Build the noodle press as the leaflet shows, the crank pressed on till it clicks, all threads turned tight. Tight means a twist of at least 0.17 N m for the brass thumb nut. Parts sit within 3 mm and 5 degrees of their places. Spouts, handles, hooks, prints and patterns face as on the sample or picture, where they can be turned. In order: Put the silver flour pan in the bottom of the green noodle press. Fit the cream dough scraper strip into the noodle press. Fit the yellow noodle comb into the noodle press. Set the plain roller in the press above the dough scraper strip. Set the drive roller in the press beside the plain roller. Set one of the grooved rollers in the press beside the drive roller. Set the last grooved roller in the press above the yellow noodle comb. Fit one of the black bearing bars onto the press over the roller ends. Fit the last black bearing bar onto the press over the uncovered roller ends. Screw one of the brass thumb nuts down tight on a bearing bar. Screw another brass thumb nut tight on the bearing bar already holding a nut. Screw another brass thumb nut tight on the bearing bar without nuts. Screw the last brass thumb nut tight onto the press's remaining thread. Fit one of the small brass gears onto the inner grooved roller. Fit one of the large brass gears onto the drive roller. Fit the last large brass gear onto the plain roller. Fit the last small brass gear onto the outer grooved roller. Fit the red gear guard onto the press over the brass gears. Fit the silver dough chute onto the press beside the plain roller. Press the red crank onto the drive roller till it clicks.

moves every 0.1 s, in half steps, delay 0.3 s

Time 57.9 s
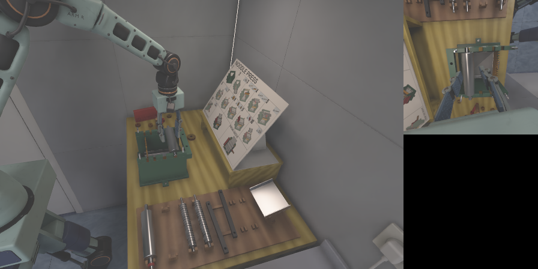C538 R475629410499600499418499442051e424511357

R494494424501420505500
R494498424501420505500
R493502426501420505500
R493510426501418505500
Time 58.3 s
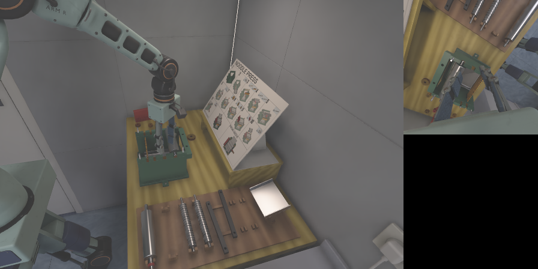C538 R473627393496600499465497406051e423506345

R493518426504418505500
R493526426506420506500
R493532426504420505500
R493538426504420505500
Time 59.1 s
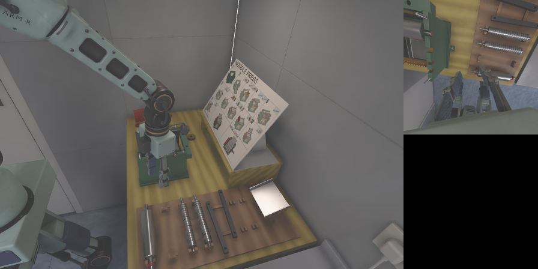C538 R470636361491600497576505435051e425505328

R492548428508424507500
R495542439507434504500
R496534449505446503500
R497522466503462502500
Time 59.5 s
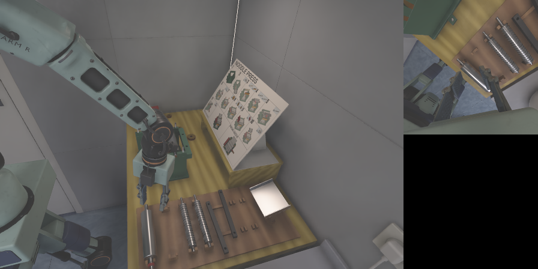C538 R469647345488599496599512489051e432509319

R498514480502478501500
R498506492502490501500
R499500497500498500500
hold
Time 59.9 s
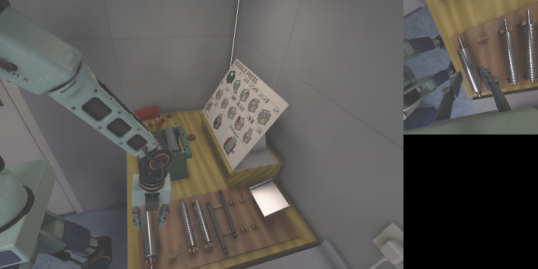C538 R468654335486599495596514525052e436512313

hold
hold
hold
hold
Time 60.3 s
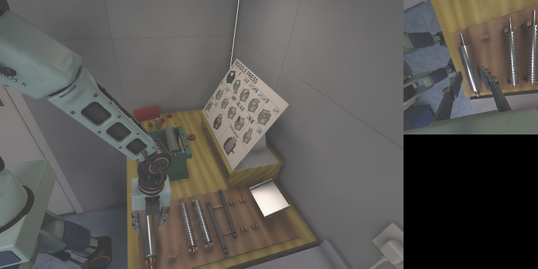C538 R468654334486599495595514527051e436512312

R498512499
R496524500
R496530500
R496530500
R497528498
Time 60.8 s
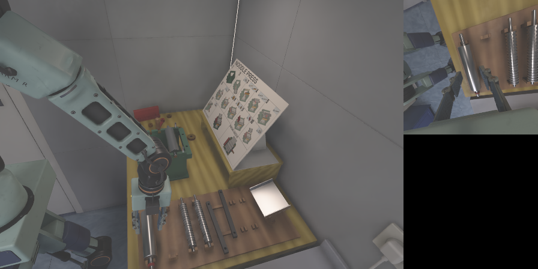C538 R467656334486599495595514527052e437513313

R498522499
R498512499
hold
hold
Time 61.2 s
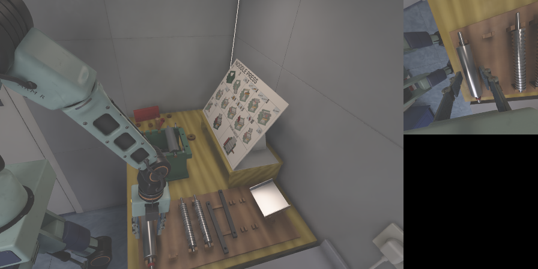C538 R467662334486599495595515527051e442517313

R500500500500500500476
hold
hold
hold
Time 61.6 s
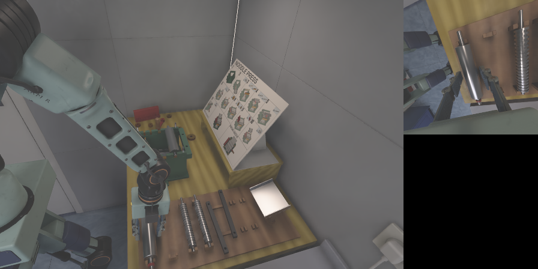C538 R467663334486599495595514527051e442517314

hold
hold
hold
hold
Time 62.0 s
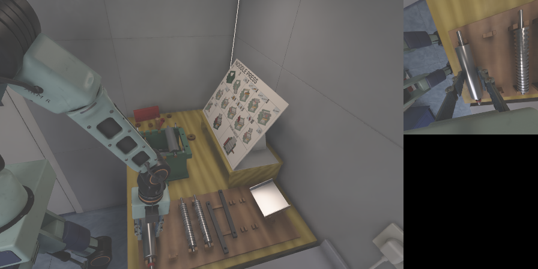C538 R467663334486599495595515527039e442517314

R500488500
R499474502
R501460505499500497500
R501448510500500496500
R500440523501500494500
R498438538503500490500
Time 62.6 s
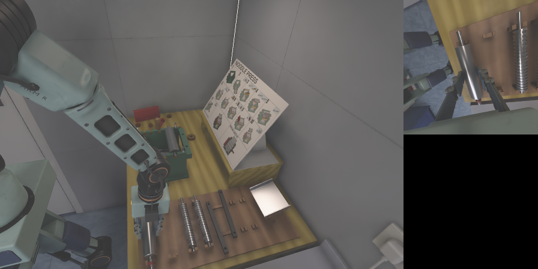C538 R466661334486599495595514527039e440515313

R498434555505500484500
R498430569505500480500
R495434579506500478500
R496442584507500476500
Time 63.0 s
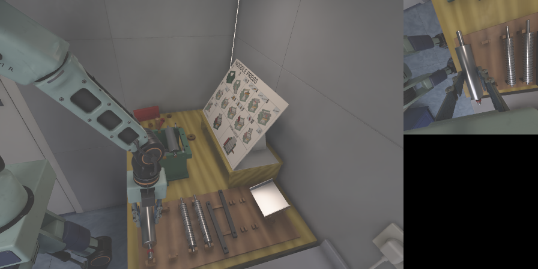C538 R466647340493600497596507527039e425505317

R496450588508500475500
R495460593509498473500
R497470598509498470500
R496478600509500470500
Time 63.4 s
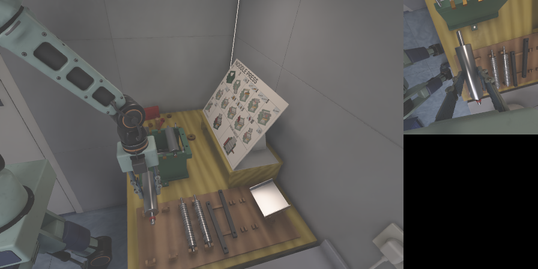C538 R466634358511599501596489527039e409498325

R495488597509500473500
R494494592510500476500
R494498592511500474500e515512542
R494498595509500473500
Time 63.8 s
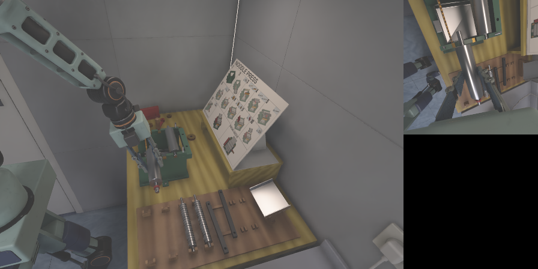C538 R465628379534594507590466526039e403497333

R497498594509500473500
R497498590509500473500
R498500573509500477500
R499508553506500483500
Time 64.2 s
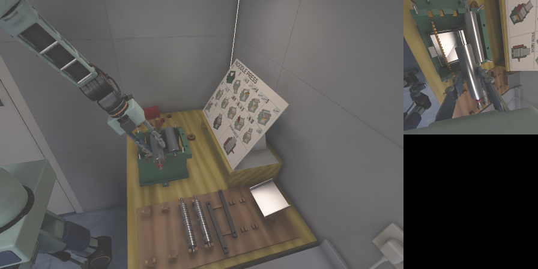C538 R464628400552584513581447524039e407500343

R500514531503502490500
R501518514503502495500
R501512503
hold
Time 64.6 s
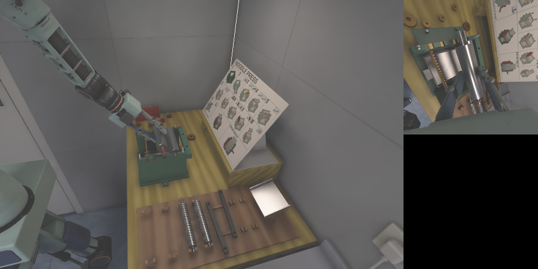C538 R464630414564575518572434521039e413505354

R498498499
hold
R500498500
hold
